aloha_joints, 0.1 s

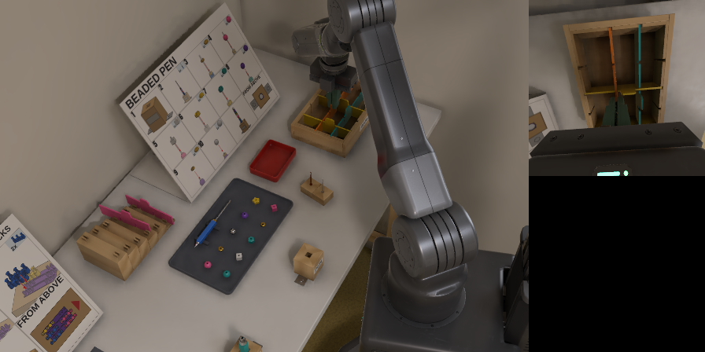R joints 58 57 70 0 53 51, 319 -535 823, 0 0 -100, -95 32 0, 2. Torso joints 446. Base. Camera 143 755 2069, 18 -62 -76, -98 -21 -6
[1.008, 0.991, 1.227, -0.005, 0.923, 0.889, 0.02, 0.446, 0.000, 0.000, 0.000]

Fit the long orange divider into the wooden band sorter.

[1.007, 0.996, 1.225, -0.005, 0.920, 0.890, 0.15, 0.445, 0.000, 0.000, 0.000]
